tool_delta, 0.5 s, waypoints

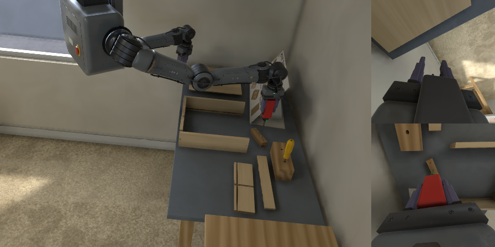R 479 985 1439, 0 100 1, -99 0 -12, 46. L 63 1068 1996, -10 99 6, -65 -2 -76, 40. Base. Camera 1192, 5 61 79, 100 -8 0

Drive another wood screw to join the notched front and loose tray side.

R500500514500500500490 L500500500 B500500500
